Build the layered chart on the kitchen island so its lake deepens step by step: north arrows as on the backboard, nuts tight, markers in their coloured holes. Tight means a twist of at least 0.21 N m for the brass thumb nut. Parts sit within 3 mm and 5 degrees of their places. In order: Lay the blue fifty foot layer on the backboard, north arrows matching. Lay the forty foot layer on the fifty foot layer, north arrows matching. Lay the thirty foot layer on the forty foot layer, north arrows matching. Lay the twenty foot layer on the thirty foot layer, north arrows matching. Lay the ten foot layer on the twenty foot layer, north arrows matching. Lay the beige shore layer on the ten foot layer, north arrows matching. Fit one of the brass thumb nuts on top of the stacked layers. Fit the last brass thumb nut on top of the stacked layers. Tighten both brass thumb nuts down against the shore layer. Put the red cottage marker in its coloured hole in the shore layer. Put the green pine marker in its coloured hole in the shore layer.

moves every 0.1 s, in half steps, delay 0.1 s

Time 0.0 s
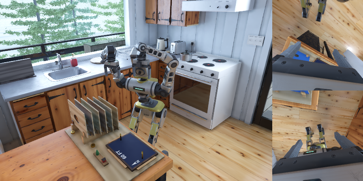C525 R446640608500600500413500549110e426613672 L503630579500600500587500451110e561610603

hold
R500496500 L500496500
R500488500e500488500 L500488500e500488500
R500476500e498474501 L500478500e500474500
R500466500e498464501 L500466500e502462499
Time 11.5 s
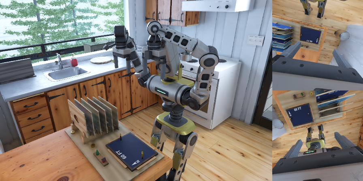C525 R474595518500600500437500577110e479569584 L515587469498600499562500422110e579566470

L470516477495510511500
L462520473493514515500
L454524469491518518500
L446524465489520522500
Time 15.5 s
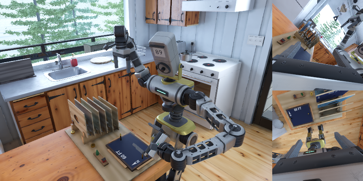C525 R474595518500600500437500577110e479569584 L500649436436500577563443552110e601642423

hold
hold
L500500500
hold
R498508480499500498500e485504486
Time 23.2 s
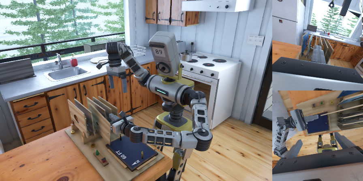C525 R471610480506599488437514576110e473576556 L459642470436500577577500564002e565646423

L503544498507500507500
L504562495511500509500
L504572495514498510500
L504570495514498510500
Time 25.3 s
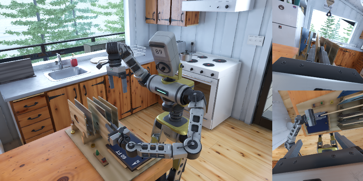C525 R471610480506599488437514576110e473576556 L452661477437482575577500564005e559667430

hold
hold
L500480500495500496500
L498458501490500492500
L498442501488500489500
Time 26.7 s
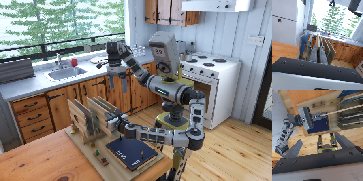C525 R471610480506599488437514576110e473576556 L452643478436500577577500564006e558647425

L535494456
L555490432e557488484
L569490418
L573494415505500494500
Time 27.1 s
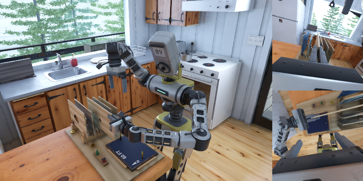C525 R471610480506599488437514576110e473576556 L459643469436500577577500564006e566646422

L569500420514500485500
L553510436523500474500
L538520454531500464500
L526526467535500459500
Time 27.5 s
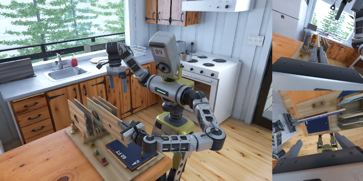C525 R471610480506599488437514576110e473576556 L473643452436500577576485563006e580644421

L521526473536500460500
L520530479536500460500e512492499
L517534483535500459500e510496500
L516536484533500460500e508504501
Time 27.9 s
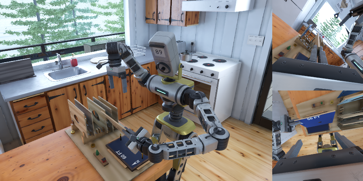C525 R471610480506599488437514576110e473577556 L479649446436500577566447554006e583644421

L514542485531500461500e506506501
L514548488533498463500e506506501
L512550489533498463500e500510500
L511554492533500463500
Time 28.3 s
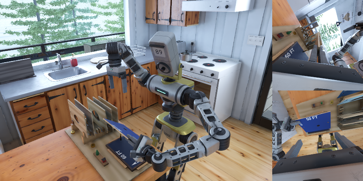C525 R471610480506599488437514576110e473576556 L482658442436500577545419537006e585645421

L510558493530500462500
L510560493530500462500
L511560495531500464500
L508554497525500473500
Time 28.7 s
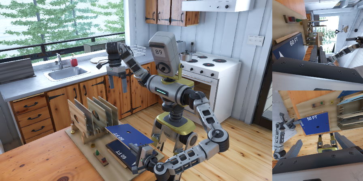C525 R471610480506599488437514576110e473577556 L484671441436501577519403516006e584648421

L503548498518500480500
L502542499512500486500
L500534500509500491500
L500518500
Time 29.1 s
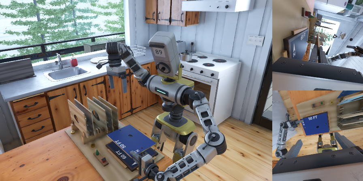C525 R471610480506599488437514576110e473577556 L485682440436500577502400502006e582652422

L500506500502500499500
hold
hold
hold
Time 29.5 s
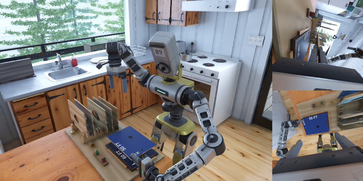C525 R471610480506599488437514576110e473577556 L485685440436500577500400500006e581653422

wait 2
L500502503
L500508503503498500500
L500510503
L500510500
L500510500
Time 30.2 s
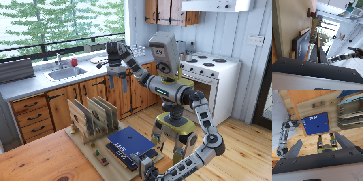C525 R471610480506599488437514576110e473577556 L485686440435500576500400500006e581654422

L500508500
L500506500
hold
hold
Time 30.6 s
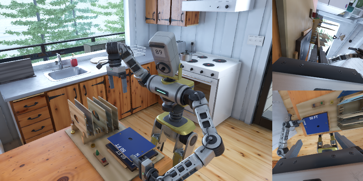C525 R471610480506599488437514576110e473577556 L485688440436500576500400500006e580655423

hold
L500502500496500505500
L500504500491500509500
L500506500490500510500
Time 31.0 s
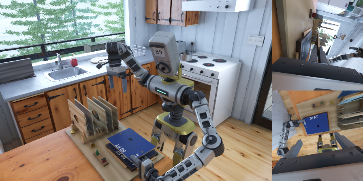C525 R471610480506599488437514576110e473577556 L485688440436500576502400502006e580655423

L500506500491500509500
L500506500490500510500
L500510500489498508500
L500502500495500506500
